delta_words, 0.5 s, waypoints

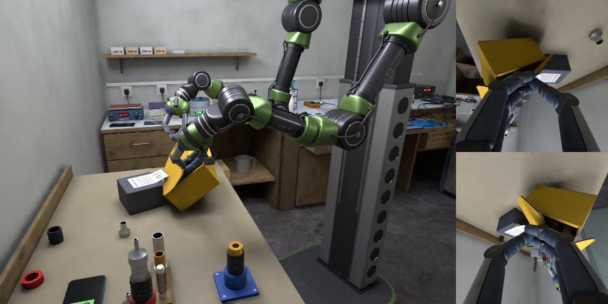R -191 318 1046, -5 81 -58, 100 5 -2, 0, tips 0 -6 144, 12 -3 142, -12 0 145. L -119 316 777, -34 81 48, -85 -4 -53, 0, tips 0 4 144, 12 -3 147, -12 -2 146. Base. Camera 485, 0 34 94, 100 0 0

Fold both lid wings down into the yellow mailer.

R right 4 up 1 away 1 tipaway 0 open 1t500511495i500498500m500494497 L right 3 down 1 away 3 tipaway 0t500496499i500505499m500504498 B500500500
